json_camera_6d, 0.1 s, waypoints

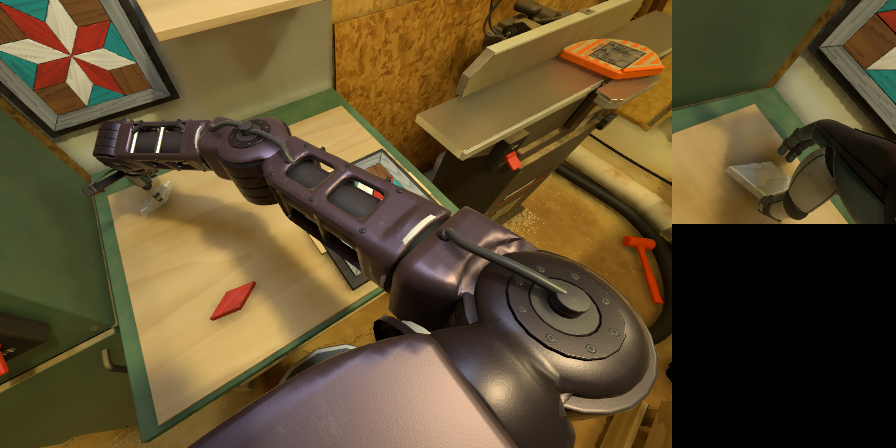R -413 -78 610, 0 53 85, -72 -59 37, 48, tips 13 9 104, 20 69 105, 5 70 105, -8 33 55, -18 33 50. Base. Head -32 58. Camera 526, 0 -53 -85
{"arm": {"position": [-0.413, -0.078, 0.610], "rotation": [-0.694, 0.612, -0.379, -0.720, -0.588, 0.368], "gripper": 0.048, "thumb": [0.013, 0.009, 0.104], "index": [0.020, 0.069, 0.105], "middle": [0.005, 0.070, 0.105], "ring": [-0.008, 0.033, 0.055], "little": [-0.018, 0.033, 0.050]}, "base": [0.000, 0.000, 0.000], "head": [-0.557, 1.013]}

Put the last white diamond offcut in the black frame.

{"arm": {"position": [-0.412, -0.076, 0.617], "rotation": [-0.704, 0.604, -0.374, -0.710, -0.597, 0.372], "gripper": 0.041, "thumb": [0.013, 0.014, 0.104], "index": [0.020, 0.064, 0.105], "middle": [0.005, 0.065, 0.105], "ring": [-0.008, 0.033, 0.054], "little": [-0.018, 0.033, 0.050]}, "base": [0.000, -0.001, 0.000], "head": [-0.553, 1.013]}
